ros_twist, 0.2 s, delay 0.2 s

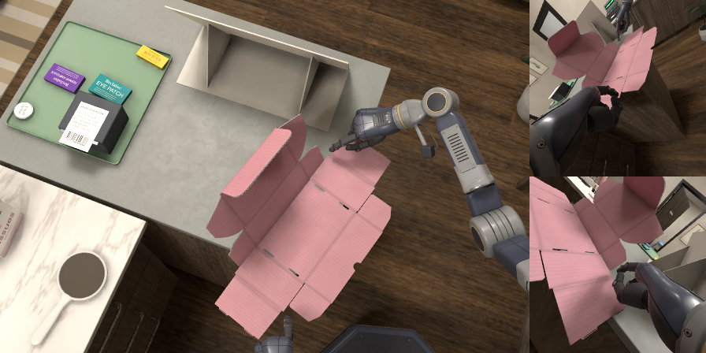R 600 -281 907, 14 21 -97, 58 78 25, 0, tips 33 78 94, 29 110 121, 6 40 64, -10 37 58, -22 37 54. L 356 173 905, 17 -12 -98, -74 64 -21, 0, tips 32 -78 94, 29 -110 121, 5 -40 64, -10 -38 59, -22 -38 55. Base. Camera 358 223 2096, 26 -22 -94, -64 -77 0

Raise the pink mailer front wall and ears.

right_twist: {linear: {x: -0.048, y: 0.009, z: -0.053}, angular: {x: 0.02, y: -0.04, z: -0.10}}
right_gripper: {position: 0.000}
right_thumb: {thumb_x: 0.000, thumb_y: 0.000, thumb_z: 0.000}
right_index: {index_x: 0.000, index_y: 0.000, index_z: 0.000}
right_middle: {middle_x: 0.000, middle_y: 0.000, middle_z: 0.000}
right_ring: {ring_x: 0.000, ring_y: 0.000, ring_z: 0.000}
right_little: {little_x: 0.000, little_y: 0.000, little_z: 0.000}
left_twist: {linear: {x: 0.047, y: 0.004, z: -0.033}, angular: {x: 0.00, y: 0.02, z: -0.08}}
left_gripper: {position: 0.000}
left_thumb: {thumb_x: 0.000, thumb_y: 0.000, thumb_z: 0.000}
left_index: {index_x: 0.000, index_y: 0.000, index_z: 0.000}
left_middle: {middle_x: 0.000, middle_y: 0.000, middle_z: 0.000}
left_ring: {ring_x: 0.000, ring_y: 0.000, ring_z: 0.000}
left_little: {little_x: 0.000, little_y: 0.000, little_z: 0.000}
cmd_vel: {linear: {x: 0.000, y: 0.000}, angular: {z: 0.00}}
